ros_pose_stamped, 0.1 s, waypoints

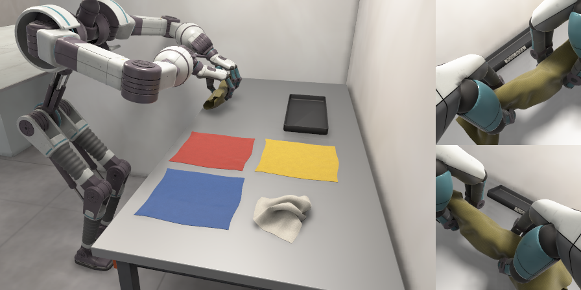R 658 153 920, 20 22 -96, 96 14 23, 17, tips 24 40 152, 29 80 154, 6 75 153. L 665 272 922, 22 -9 -97, -96 19 -23, 1, tips 22 -49 151, 29 -71 153, 6 -71 153. Base. Camera 1013 -1356 1435, -22 87 -44, 97 24 0
right_pose: {position: {x: 0.6577, y: 0.1533, z: 0.9204}, orientation: {x: 0.638, y: 0.756, z: 0.149, w: 0.007}}
right_gripper: {position: 0.0169}
right_thumb: {thumb_x: 0.0242, thumb_y: 0.0403, thumb_z: 0.1522}
right_index: {index_x: 0.0291, index_y: 0.0805, index_z: 0.1543}
right_middle: {middle_x: 0.0056, middle_y: 0.0748, middle_z: 0.1531}
left_pose: {position: {x: 0.6645, y: 0.2724, z: 0.9222}, orientation: {x: -0.630, y: 0.768, z: -0.103, w: 0.058}}
left_gripper: {position: 0.0008}
left_thumb: {thumb_x: 0.0218, thumb_y: -0.0494, thumb_z: 0.1507}
left_index: {index_x: 0.0292, index_y: -0.0706, index_z: 0.1533}
left_middle: {middle_x: 0.0059, middle_y: -0.0705, middle_z: 0.1528}
base: {forward: 0.0000, left: 0.0000, turn_left: 0.000}

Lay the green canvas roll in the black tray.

right_pose: {position: {x: 0.6687, y: 0.1515, z: 0.9251}, orientation: {x: 0.631, y: 0.759, z: 0.157, w: 0.019}}
right_gripper: {position: 0.0022}
right_thumb: {thumb_x: 0.0222, thumb_y: 0.0490, thumb_z: 0.1499}
right_index: {index_x: 0.0294, index_y: 0.0701, index_z: 0.1519}
right_middle: {middle_x: 0.0056, middle_y: 0.0747, middle_z: 0.1531}
left_pose: {position: {x: 0.6758, y: 0.2712, z: 0.9272}, orientation: {x: -0.627, y: 0.768, z: -0.108, w: 0.065}}
left_gripper: {position: 0.0005}
left_thumb: {thumb_x: 0.0225, thumb_y: -0.0558, thumb_z: 0.1488}
left_index: {index_x: 0.0291, index_y: -0.0652, index_z: 0.1515}
left_middle: {middle_x: 0.0059, middle_y: -0.0698, middle_z: 0.1521}
base: {forward: 0.0001, left: -0.0002, turn_left: 0.000}
